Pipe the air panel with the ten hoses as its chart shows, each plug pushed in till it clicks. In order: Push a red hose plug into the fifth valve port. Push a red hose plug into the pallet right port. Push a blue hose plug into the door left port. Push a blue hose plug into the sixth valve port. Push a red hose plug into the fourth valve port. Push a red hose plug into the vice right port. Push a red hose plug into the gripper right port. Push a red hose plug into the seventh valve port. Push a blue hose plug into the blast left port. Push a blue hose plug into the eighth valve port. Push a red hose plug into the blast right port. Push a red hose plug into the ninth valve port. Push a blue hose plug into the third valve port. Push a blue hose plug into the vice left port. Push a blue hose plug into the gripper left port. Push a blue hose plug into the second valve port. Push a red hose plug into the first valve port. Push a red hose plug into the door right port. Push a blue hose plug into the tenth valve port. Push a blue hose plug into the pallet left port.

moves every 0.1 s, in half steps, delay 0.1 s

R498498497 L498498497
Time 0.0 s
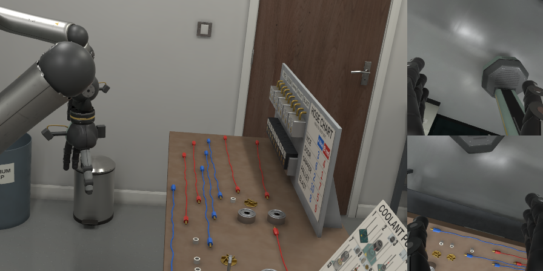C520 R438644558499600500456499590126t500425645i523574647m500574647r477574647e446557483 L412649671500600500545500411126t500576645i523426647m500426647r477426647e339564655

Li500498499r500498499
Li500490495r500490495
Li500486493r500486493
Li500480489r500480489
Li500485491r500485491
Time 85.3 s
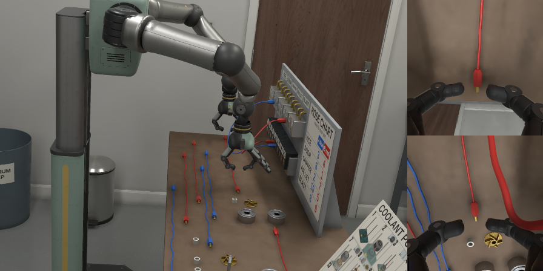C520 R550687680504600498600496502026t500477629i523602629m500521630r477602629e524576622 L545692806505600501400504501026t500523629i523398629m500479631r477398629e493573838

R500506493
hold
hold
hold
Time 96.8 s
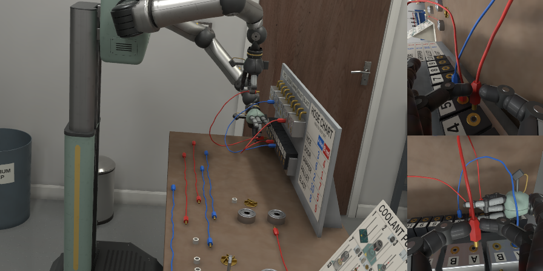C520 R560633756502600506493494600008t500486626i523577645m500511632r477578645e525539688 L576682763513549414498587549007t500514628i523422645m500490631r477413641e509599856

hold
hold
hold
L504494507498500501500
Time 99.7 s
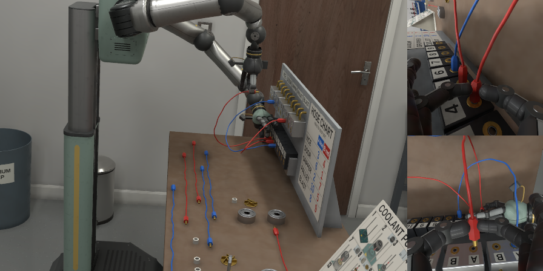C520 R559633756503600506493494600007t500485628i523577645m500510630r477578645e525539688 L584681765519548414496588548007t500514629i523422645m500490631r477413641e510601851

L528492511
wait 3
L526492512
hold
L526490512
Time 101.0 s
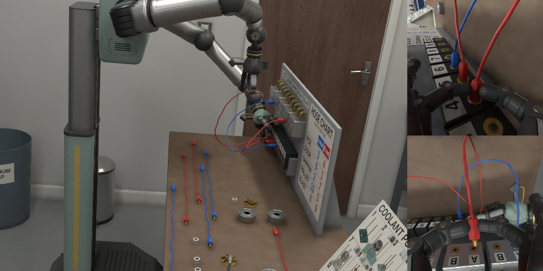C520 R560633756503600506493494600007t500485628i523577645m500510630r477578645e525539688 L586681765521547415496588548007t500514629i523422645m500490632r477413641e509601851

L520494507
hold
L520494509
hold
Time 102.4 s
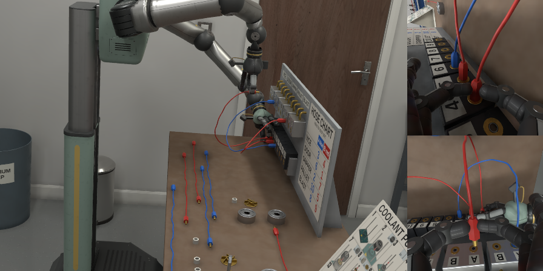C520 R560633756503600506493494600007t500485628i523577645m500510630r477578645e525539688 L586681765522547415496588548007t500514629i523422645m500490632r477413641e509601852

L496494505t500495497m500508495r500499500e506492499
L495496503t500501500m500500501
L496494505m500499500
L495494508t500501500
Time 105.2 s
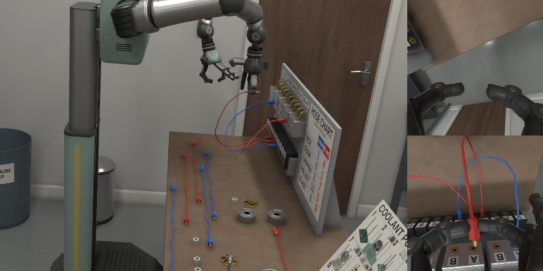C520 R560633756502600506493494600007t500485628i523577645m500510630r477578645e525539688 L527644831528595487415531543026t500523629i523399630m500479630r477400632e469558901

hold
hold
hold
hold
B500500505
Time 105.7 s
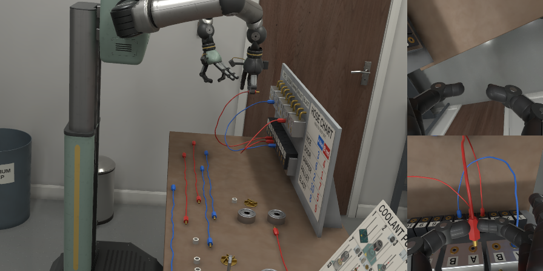C520 R560633756502600506493494600007t500485628i523577645m500510630r477578645e525539688 L527644831528595487415531543026t500523629i523399630m500479630r477400632e470558901

B500498519
L497498499 B500496537
B500495547
B500496546
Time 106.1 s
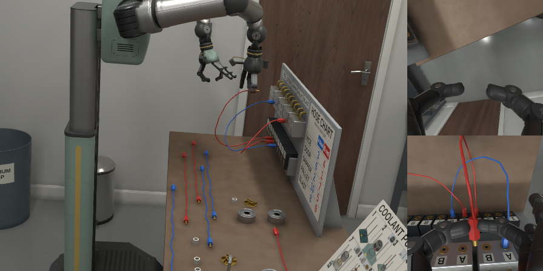C520 R560633766502600507485494599007t500485628i523577645m500510630r477578645e532539697 L522644838529595489412531537026t500523629i523399630m500479630r477400632e456558903

B500497535
B500499518
hold
R500500493500500500500
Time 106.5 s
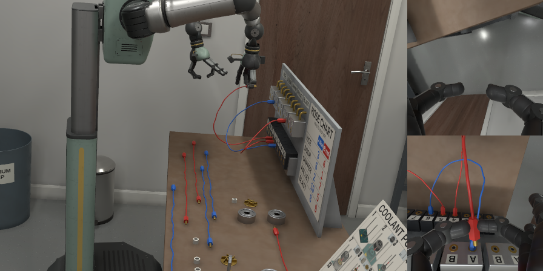C520 R559633777501600506476494597007t500485628i523577645m500510630r477578645e536539704 L514644845530595492409531529026t500523629i523399630m500479630r477400632e447558905

hold
hold
hold
R497500507500502500500
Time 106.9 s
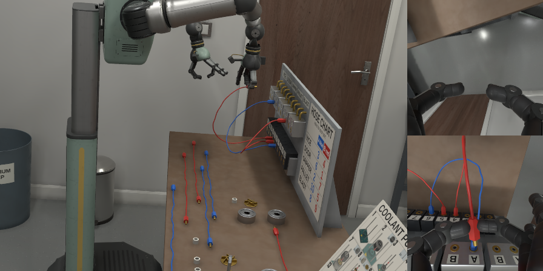C520 R559633777501600506477494597007t500485628i523577645m500510630r477578645e536539704 L515644845530595492409531529026t500523629i523399630m500479630r477400632e447558905

R500506519500506500500
R506516545500514500500
R514524566500520500500
R527532565500518500500
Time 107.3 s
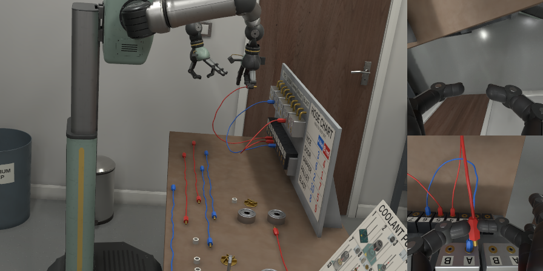C520 R560636784501600506484494599007t500485628i523577645m500510630r477578645e536543715 L515643845530595492409531529026t500523629i523399630m500479630r477400632e447558905

R541538550499514498500
R550542529
R550540510
R537532499
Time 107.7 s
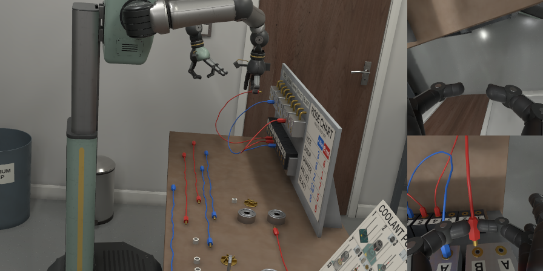C520 R570645794502600504492496600007t500485628i523577645m500510630r477578645e535551728 L515644845530595492409531529026t500523629i523399630m500479630r477400632e447558905

R521520497
R508510498502500499500
hold
hold
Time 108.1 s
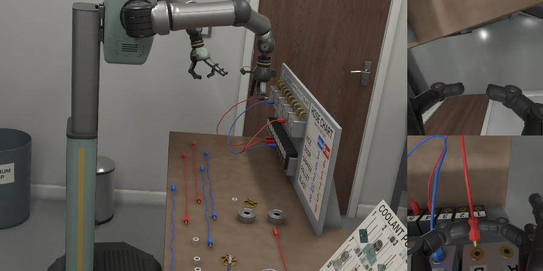C520 R574649794502600505492495600007t500485628i523577645m500510630r477578645e535553729 L515644845530595492409531529026t500523629i523399630m500479630r477400632e447558905

R498498497
hold
hold
hold
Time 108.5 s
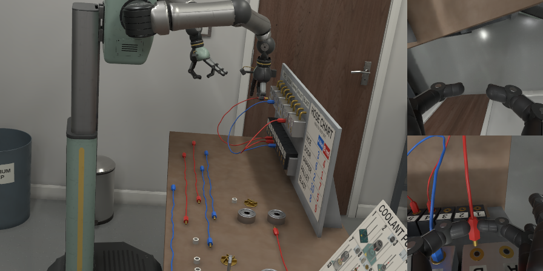C520 R574649794502600505492495600007t500485628i523577645m500510630r477578645e535553729 L515644845530595492409531529026t500523629i523399630m500479630r477400632e447558905

hold
hold
hold
hold
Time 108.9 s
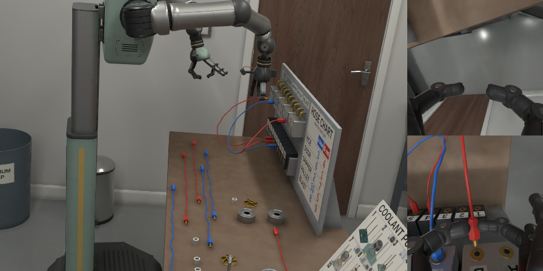C520 R574649794502600505492495600007t500485628i523577645m500510630r477578645e535553729 L515644845530595492409531529026t500523629i523399630m500479630r477400632e447558905

R504496500500500496500
R512494500500498493500
R513494499
R514496496
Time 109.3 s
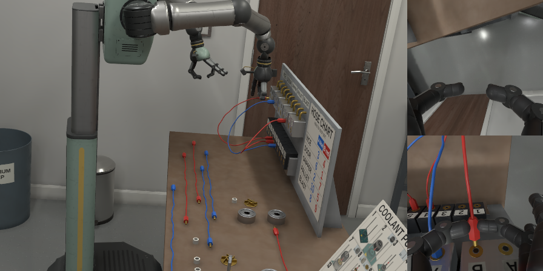C520 R576649795505600505491495600007t500485628i523577645m500510630r477578645e535553730 L515644845530595492409531529026t500523629i523399630m500479630r477400632e447558905

R512502497
R509506499
R507506500
R508504498
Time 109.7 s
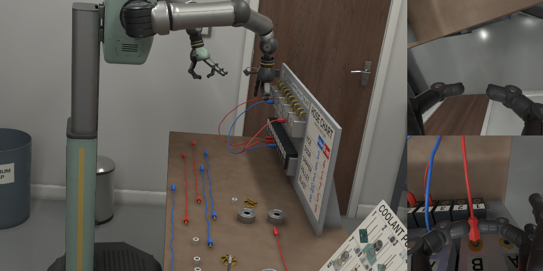C520 R579650795505600505491495600007t500485628i523577645m500510630r477578645e535554732 L515644845530595492409531529026t500523629i523399630m500479630r477400632e447558905

R508502498
R509498499
R510496506501494497500
R512494509500488496500
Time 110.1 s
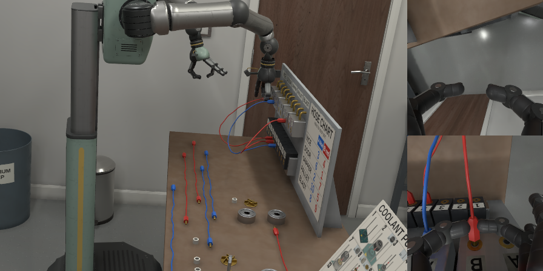C520 R580650795505600505491495599007t500485628i523577645m500510630r477578645e534555733 L514643845530595492409531529026t500523629i523399630m500479630r477400632e447558905

R511492507
hold
R506496506502498499500m500478483
hold
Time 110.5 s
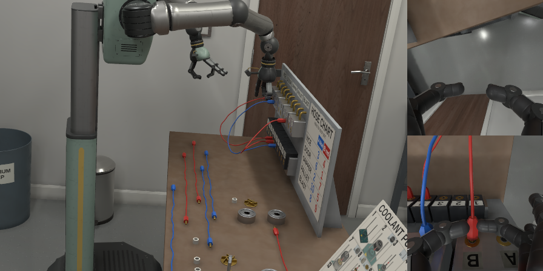C520 R581649796506600505487496599008t500484628i523577645m500509630r477578645e534554734 L515644845530595492409531529026t500523629i523399630m500479630r477400632e447558905

R506496506501496497500
R511494507501488495500
R518492510503482489500e498490504
R522492510504486491500t500516489m500477481e496492509
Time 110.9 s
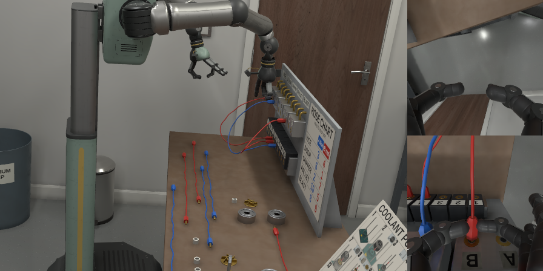C520 R581649796508600505482496598008t500483628i523577645m500509630r477578645e534553734 L514643845530595492410531529026t500523629i523399630m500479630r477400632e447558905

R525492511e495498515
R527494510
R529496510
R528494509501498497500
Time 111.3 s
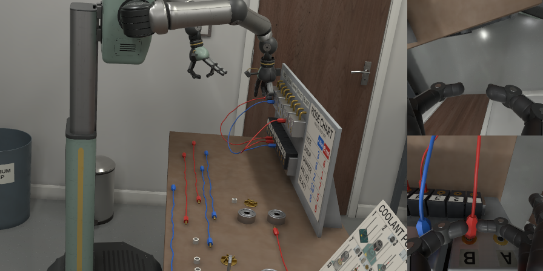C520 R582649796510599506478496598009t500482629i523577645m500508630r477578645e534553734 L514643845530595492410531529026t500523629i523399630m500479630r477400632e447558905

hold
R526492508
hold
R517494509
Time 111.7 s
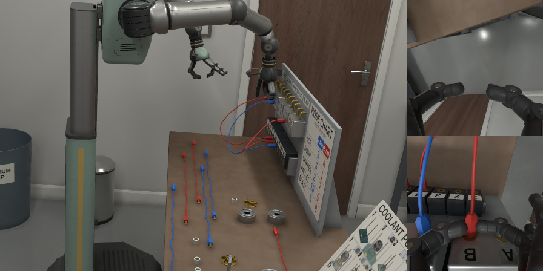C520 R584649796511599506479496598009t500482629i523577645m500508629r477578645e533553735 L514643845530595492409531529026t500523629i523399630m500479630r477400632e447558905

hold
hold
hold
hold
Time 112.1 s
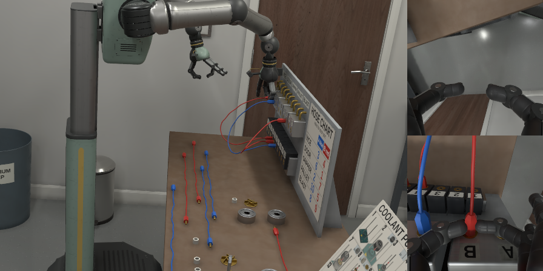C520 R584649796511599506479496598009t500482629i523577645m500508629r477578645e534553735 L514643845530595492410531529026t500523629i523399630m500479630r477400632e447558905

hold
R515494510501496497500
R517494509501496495500
R518494510502494492500
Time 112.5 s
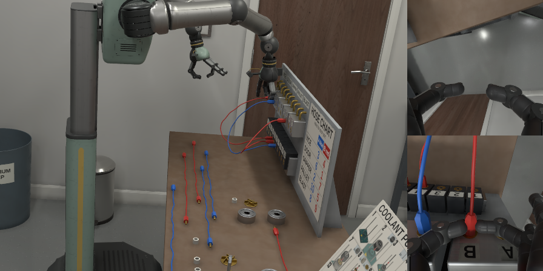C520 R584649796513599506478497598009t500481629i523577645m500508629r477578645e534553734 L514643845530595492410531529026t500523629i523399630m500479630r477400632e447558905

R519494512502494492500
R520494514503494493500
R520496514
hold
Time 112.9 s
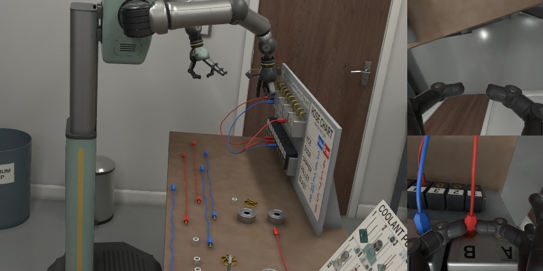C520 R584649796516598507477497597009t500481629i523577645m500507628r477578645e534552733 L514643844530595492410531529026t500523629i523399630m500479630r477400632e447558905

R520498514
R520500514
R522502513
R521502511m500479484
R521500511
hold
